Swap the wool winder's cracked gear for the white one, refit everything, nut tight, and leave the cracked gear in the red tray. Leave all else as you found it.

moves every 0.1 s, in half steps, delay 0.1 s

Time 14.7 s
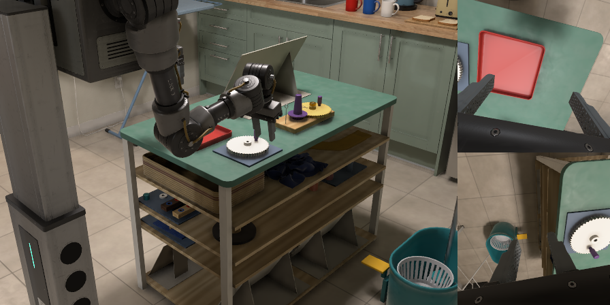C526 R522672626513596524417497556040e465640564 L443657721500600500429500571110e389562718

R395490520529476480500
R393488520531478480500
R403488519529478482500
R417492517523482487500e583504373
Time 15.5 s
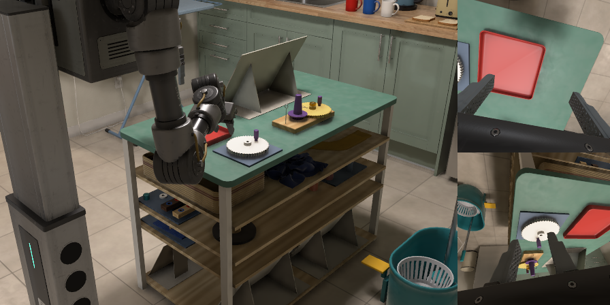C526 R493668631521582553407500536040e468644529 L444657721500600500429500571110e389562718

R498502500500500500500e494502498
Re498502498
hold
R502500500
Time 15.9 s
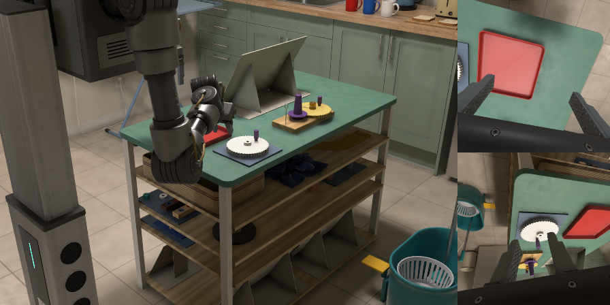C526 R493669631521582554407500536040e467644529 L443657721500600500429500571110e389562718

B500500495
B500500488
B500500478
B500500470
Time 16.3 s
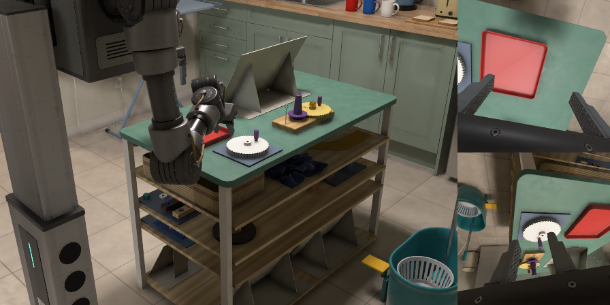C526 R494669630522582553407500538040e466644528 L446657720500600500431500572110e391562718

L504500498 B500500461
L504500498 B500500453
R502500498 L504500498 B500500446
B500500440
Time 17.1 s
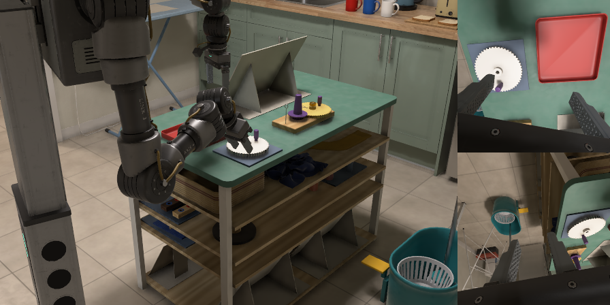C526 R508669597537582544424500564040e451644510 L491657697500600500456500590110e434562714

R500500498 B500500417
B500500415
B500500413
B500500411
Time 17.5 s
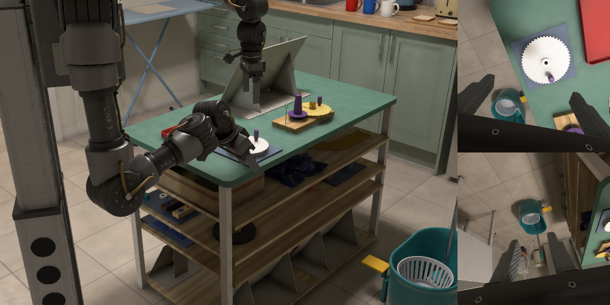C526 R511669569546582534441500581040e436644500 L519657671500600500479500598110e467562701

L500500498 B500500413
B500500415
B500500416
B500500420
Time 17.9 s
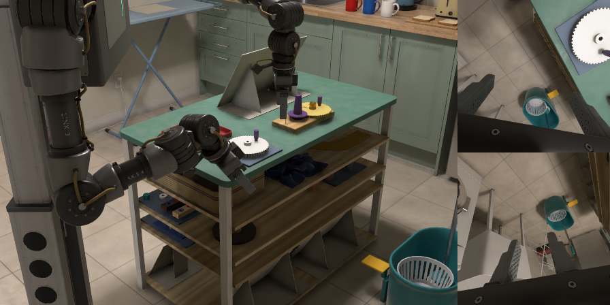C526 R508669541553582521463500593040e417644492 L540657638500600500504500600110e498562680

B500500424
B500500429
B500500435
L498500502 B500500441
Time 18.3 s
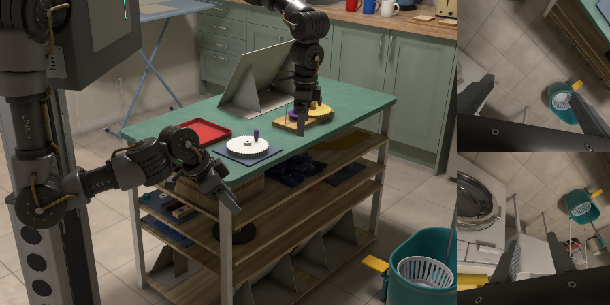C526 R499669518557582510484500599040e400644490 L552657606500600500525500597110e520562655

B500500448
R500498502 B500500454
L500498502 B500500463
B500500471
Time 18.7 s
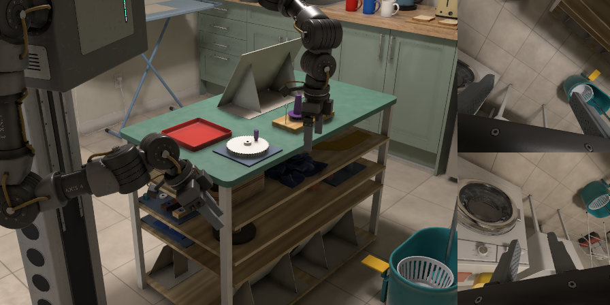C526 R491669504557582501498500600040e388644490 L555657583500600500539500592110e531562635

L500500504 B500500480
R500500502 B500500488
L500500504
hold
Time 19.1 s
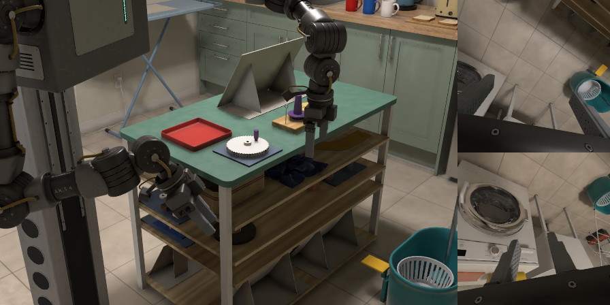C526 R487669499557582498503500600040e383644491 L556657576500600500543500590110e535562627

hold
hold
R500500500
hold
hold
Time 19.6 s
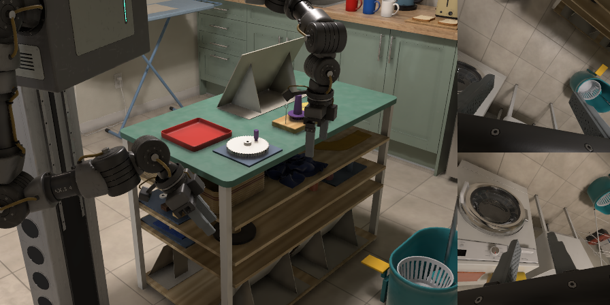C526 R488669500557582498503500600040e383644490 L556657576500600500543500590110e535562627

B502500500
B510500501
B523500502
B537500503
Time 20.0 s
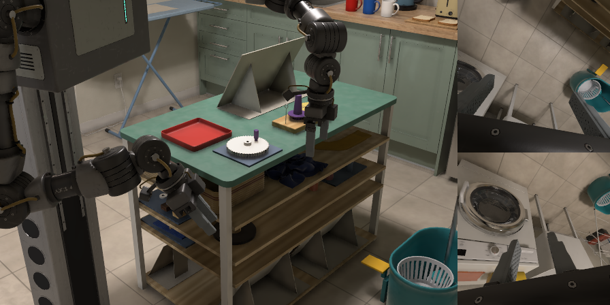C526 R488668499558582498503500600040e384644490 L556656576500600500543500590110e537562626

B548500504
B557500505
B562500506
B567500506
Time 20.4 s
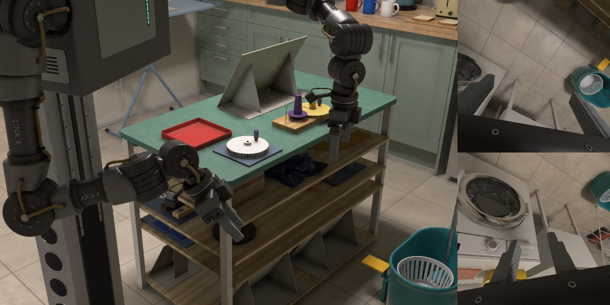C526 R506669492557582499502500600040e401644482 L573657569500600500542500591110e552562620

B567500506
B566500506
B560501506
B552500505
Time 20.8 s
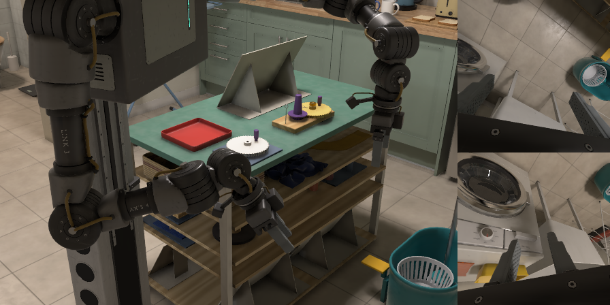C526 R532669482557582500501500600040e427644470 L598657560500600500541500591110e576562610

B542500503
B530500502
B517500503
B506500502
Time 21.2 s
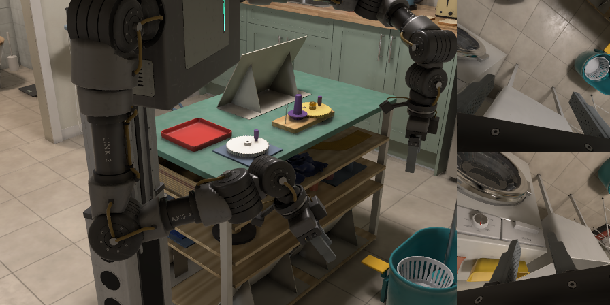C526 R550669476557582501499500600040e445644463 L615657554500600500540500592110e592562605

B503500505
B506500512
B511500521
L506504500 B516501529
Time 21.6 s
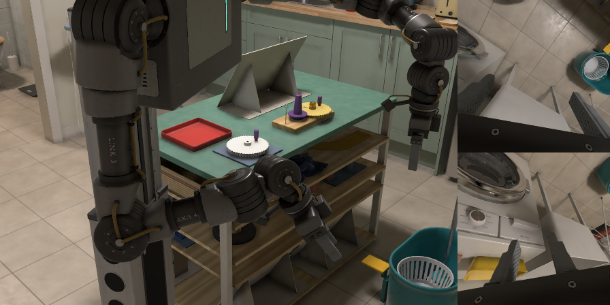C526 R552668477558582501498500600040e448644462 L616656557500600500538500592110e593562606

L506504502 B520501536
R504500502 B523501541
B527501547
B530502554
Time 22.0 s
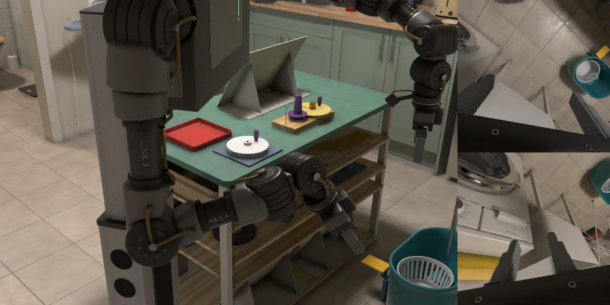C526 R566669483557582507488500599040e463644458 L622657569500600500529500596110e593562617

B534502560
L502502502 B536502564
R504502502 B540503569
B541503574
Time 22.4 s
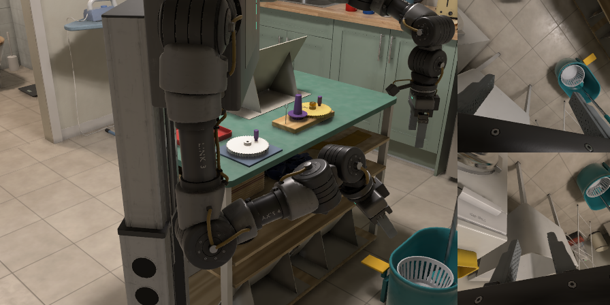C526 R586668498555582516472500596040e490644456 L627657592500600500513500599110e592562634

B544503578
L498500502 B546504581
B547504584
R500500502 B548504585
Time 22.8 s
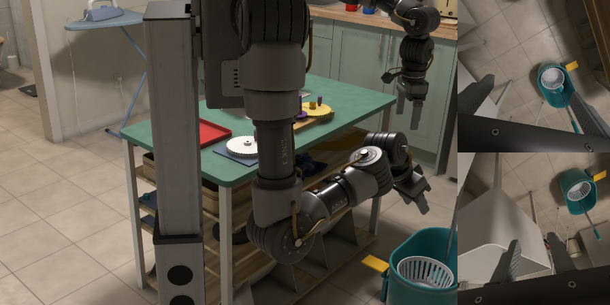C526 R610669523550582528451500587040e526644460 L628657623500600500490500600110e585562656

B549504585
B550504589
B550505589
B550505589
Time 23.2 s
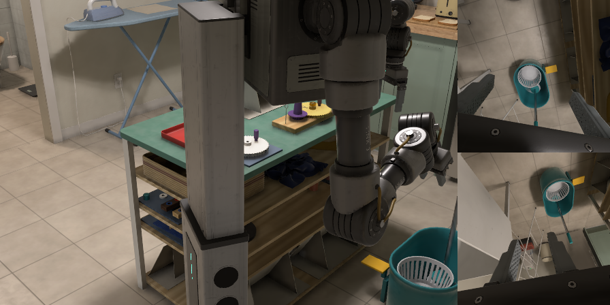C526 R629669555541582540431500572040e563644474 L622657657500600500466500594110e572562679

B549505587
B548504583
B547504581
B545504580
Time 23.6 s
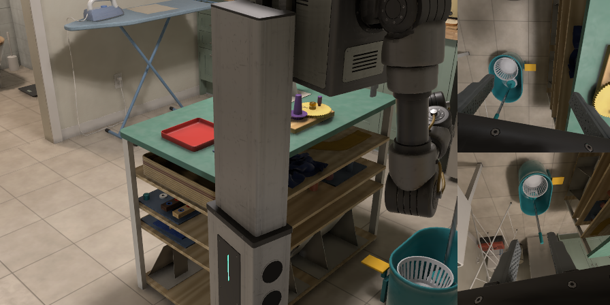C526 R640669593530582549415500552040e596644497 L607657690500600500443500582110e553562697

B544504579
B542504573
B540503569
B536503563
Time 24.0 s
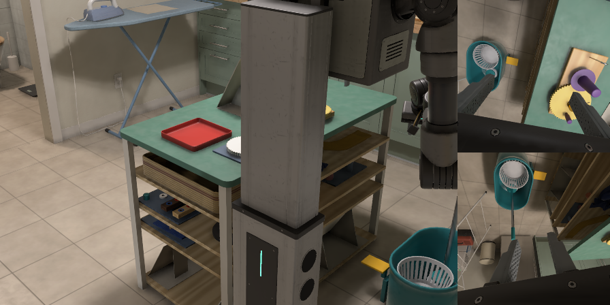C526 R641669627518582554405500532040e620644524 L587657714500600500426500567110e533562709

L500498498 B533503559
B530503553
L500498498 B527502546
R500498498 B523502537
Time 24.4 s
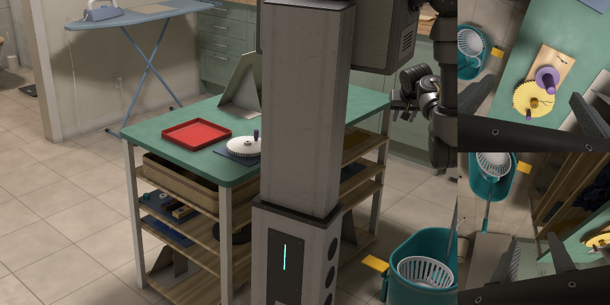C526 R636669654508582557401500514040e634644549 L568657730500600500415500553110e515562715

R502500498 B519502531
B516501525
L502498496 B512501519
B507501513
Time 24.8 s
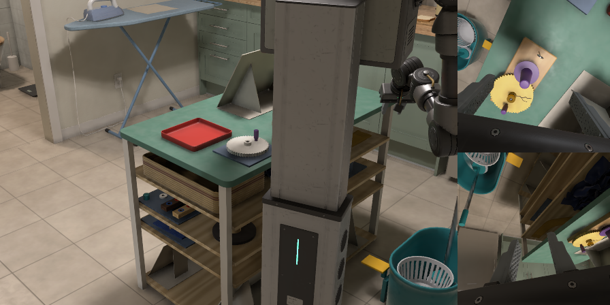C526 R632669669502582557400500504040e640644564 L556657738500600500410500544110e505562718

R502498498 L502498498
B501501506
B500501510
B500501517
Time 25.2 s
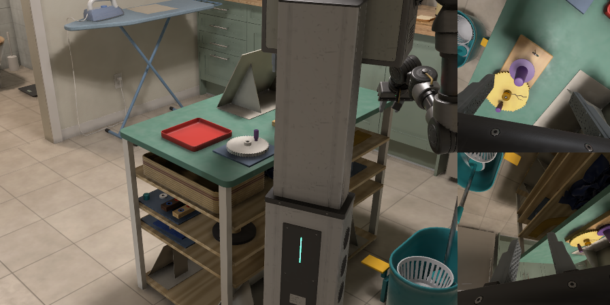C526 R631669672501582557400500502040e641644567 L554657739500600500409500542110e503562718

B500501522
R498500502 B500501529
B500501534
R498500500 L498500498 B500501540
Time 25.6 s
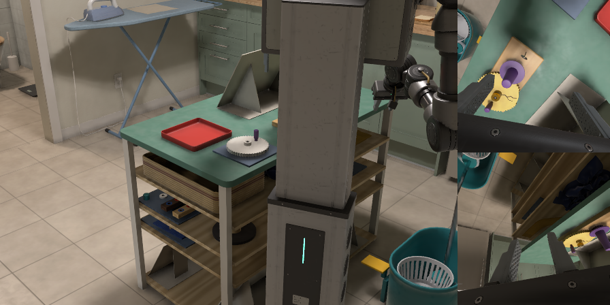C526 R626669676498582557400500496040e642644572 L545657739500600500407500537110e496562715

B500501546
B499501551
L498500500 B499501556
B499501562
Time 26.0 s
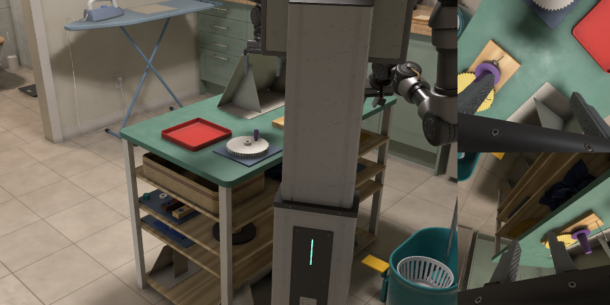C526 R613669683491582557401500484040e643644582 L525657735500600500403500525110e479562705

B500501566
B500501571
R498500500 B499501573
B499501577
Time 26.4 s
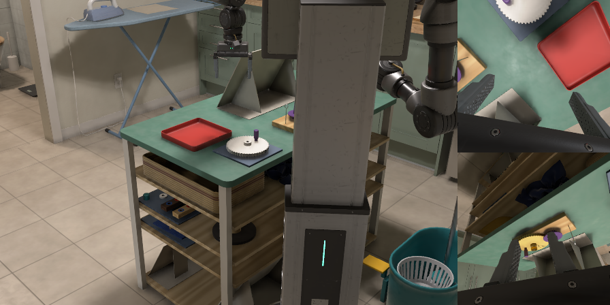C526 R593669691480582554406500466040e641644597 L497657726500600500400500507110e457562688

L500498498 B499501581
R500498498 L498498498 B499501585
B499502586
B499502588
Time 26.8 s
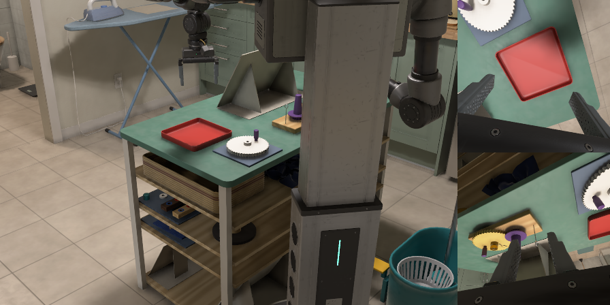C526 R567669695469582548416500445040e636644615 L466657707500600500401500484110e436562661

B499502589
B498502590
B498502590
B498502591
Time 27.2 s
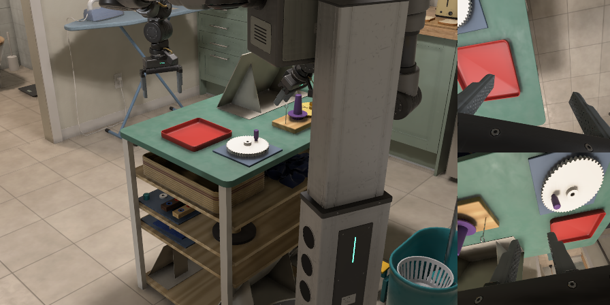C526 R538669693458582538433500426040e625644633 L437657679500600500409500460110e420562627

B498502590
B498502588
B498502587
B498502585
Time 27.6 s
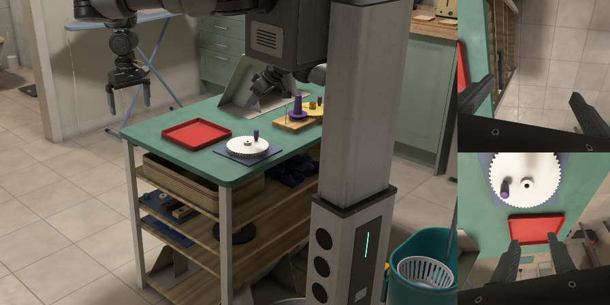C526 R511669683449582526454500411040e610644647 L416657644500600500422500438110e413562589

B498503583
B498503580
B499503577
B499503574
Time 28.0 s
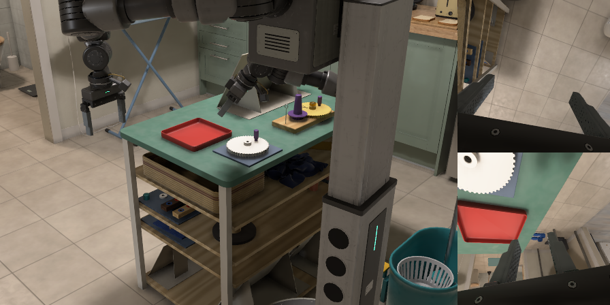C526 R488669668444582514476500403040e593644656 L406657608500600500439500421110e415562554

B499503568
B499503563
B499503559
B499503553
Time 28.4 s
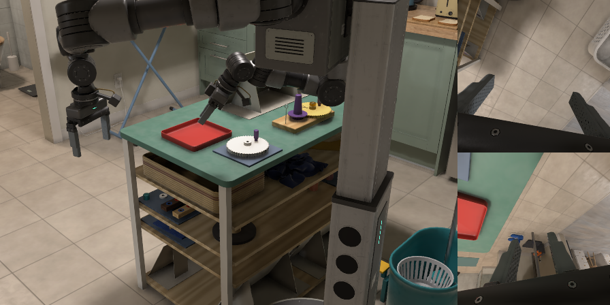C526 R472669652443582502496500400040e577644661 L404657576500600500456500410110e424562525

R502500502 L500500502 B499503549
B500503543
L500500502 B500503537
B500503530
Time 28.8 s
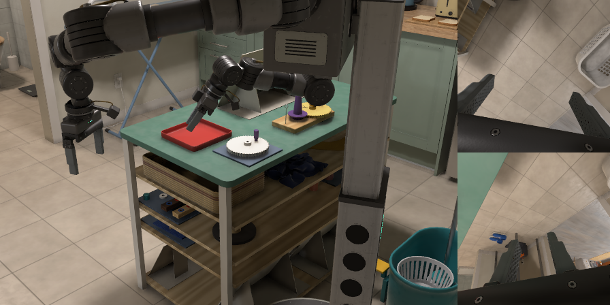C526 R464669638443582494510500401040e566644662 L406657553500600500469500405110e434562506

L500500504 B500503524
B500503518
R502500502 L500500504 B500503511
hold
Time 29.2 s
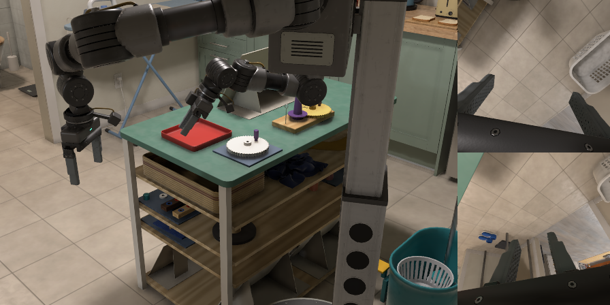C526 R460669631444582490517500402040e560644662 L409657542500600500476500403110e440562497

R500500502
hold
hold
hold
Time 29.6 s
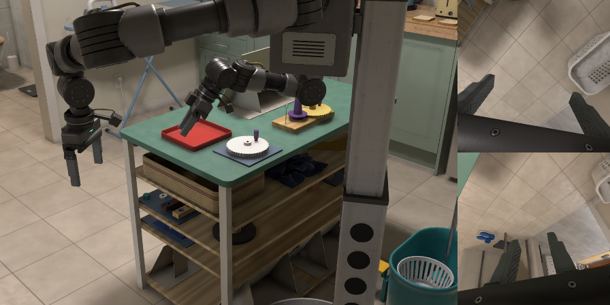C526 R460669630444582489518500402040e560644662 L409657541500600500477500403110e440562496

B500500500
Re487496523
Re475492546
Re463486562
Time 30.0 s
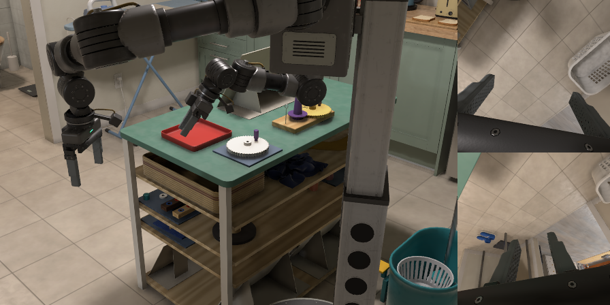C526 R460669630444582489518500402040e560644663 L410657541500600500477500403110e441562496

Re459484562
Re453480563
Re448474565
Re442468565
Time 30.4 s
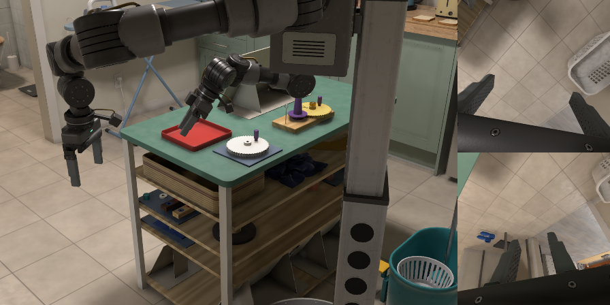C526 R460668630443582490518500402040e552641676 L409657541500600500477500403110e441562496

Re438462568
Re434456566
Re429450564
Re425444560
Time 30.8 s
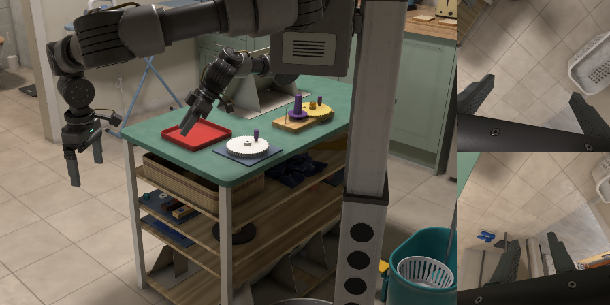C526 R460668630443582490518500402040e540634689 L409657541500600500477500403110e440562496

Re425440554
Re422436546
Re422432540
R500500500e422428532
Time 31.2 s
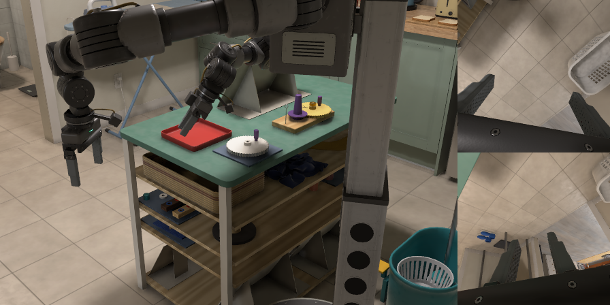C526 R460668630443582490518500402040e526622700 L409657541500600500477500403110e440562496

Re421426524
Re425428516
Re446448509
hold
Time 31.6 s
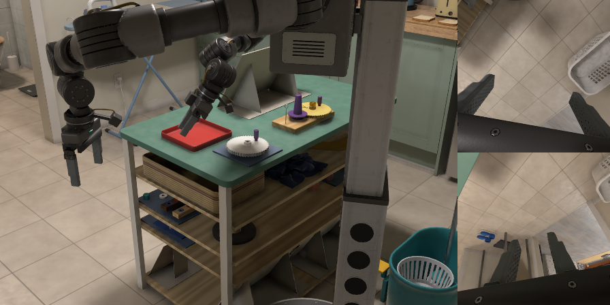C526 R460668630443582490518500402040e512609705 L409657541500600500477500403110e440562496

hold
hold
R511502517502504498500
R522504537502510496500
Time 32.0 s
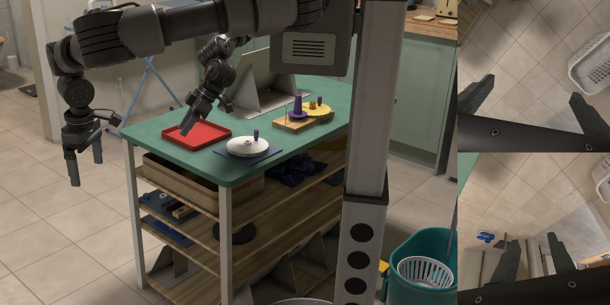C526 R460669630444582489518500402040e509606705 L409657541500600500477500403110e440562496

R538506566504516494500
R551508585506522492500e532494532
R562510601507526490500e532490534
R564512607507528488500e530488536
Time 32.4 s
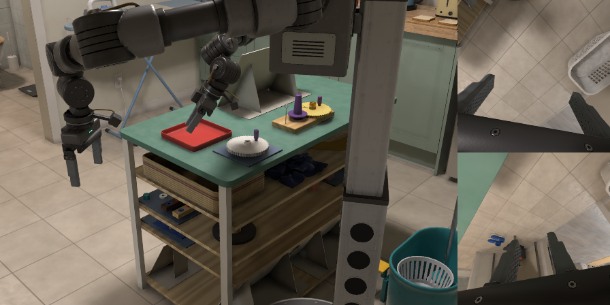C526 R466669641446584496509501400040e514606710 L409657541500600500477500403110e440562496

R566512608505528488500e538482542
R566512608505528488500e545476548
R568512610503528486500e557470555
R568512608501528486500e569462556
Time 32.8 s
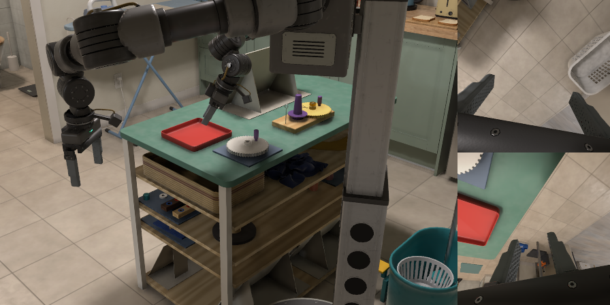C526 R478671660453588508492505400040e521602718 L409657541500600500477500403110e440563496

R568512608501528486500
R570512608501528488500
R568510606499528488500
R570510604497528488500
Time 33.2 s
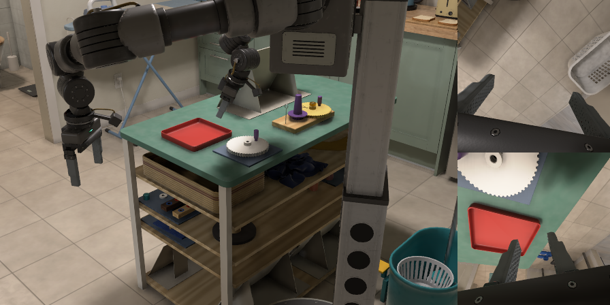C526 R491673681463591517474507404040e536595729 L409657541500600500477500403110e440562496

R570508600497528488500
R574508600497528488500
R576506596495526488500
R582506596493526488500
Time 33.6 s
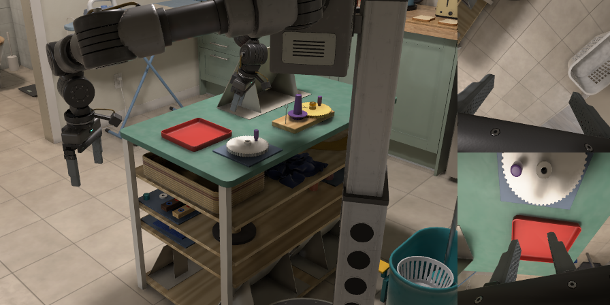C526 R504675700474594521458508410040e553584737 L409657541500600500477500403110e440562496

R583506591493526490500
R587506589493528490500
R589504585491528490500
R591502583492526492500
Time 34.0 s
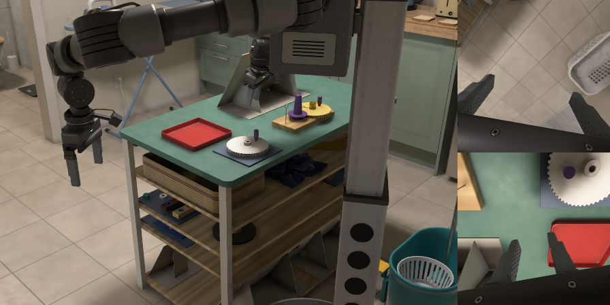C526 R520677718484597521443508418040e568572741 L409657541500600500477500403110e440562496

R595502581492526492500
R596502577490526493500
R596500571490526495500
R600500570490526495500
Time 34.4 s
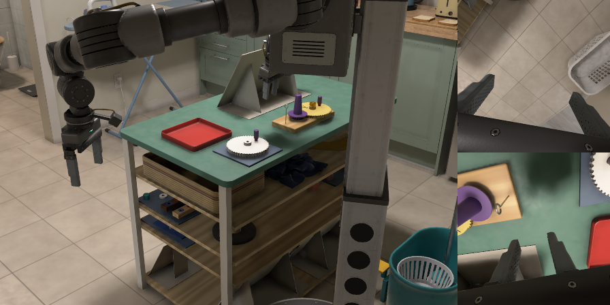C526 R537677733493598517430507429040e577559742 L409657541500600500477500403110e440562496

R600500568490526497500
R602500570488528497500
R600498568488528497500
R598498567488526497500
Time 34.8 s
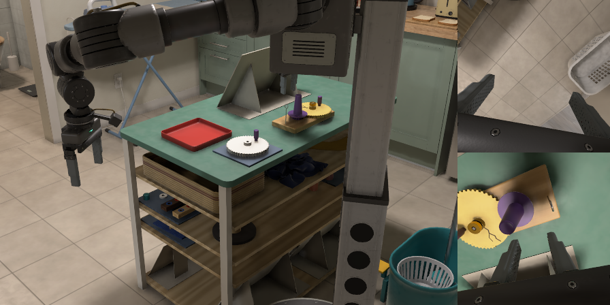C526 R556677746498599511419504442040e582550742 L409657541500600500477500403110e440562496

R596500567490526499500
R594500565490524501500
R577498554492520500500
R556498539494514500500
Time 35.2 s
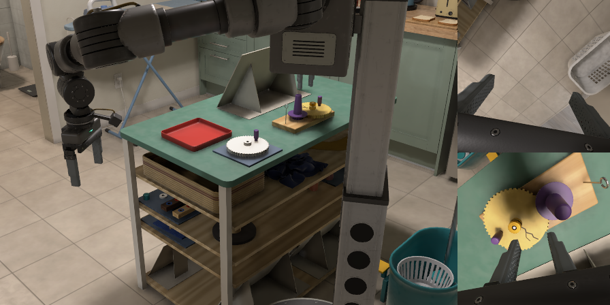C526 R575677759500600503410501457040e584547741 L409657541500600500477500403110e440562496

R531500520496508500500
hold
R502500500
hold
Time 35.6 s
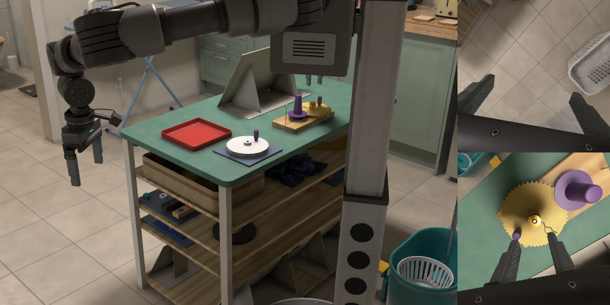C526 R582677764500600500407500463040e584548741 L410657541500600500477500403110e440562496

hold
R500512494
R497524490
R497540490500502500500
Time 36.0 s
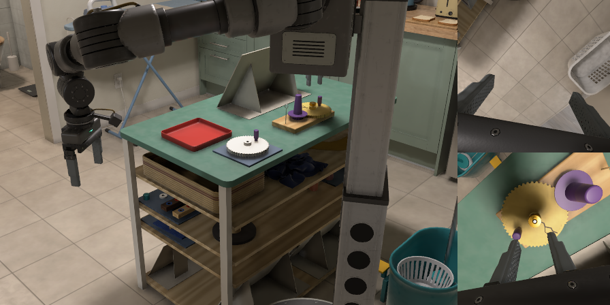C526 R582678764500600500407500463040e584548741 L409657541500600500477500403110e440562496

R498548496
R500554500
R500556500
R500554500
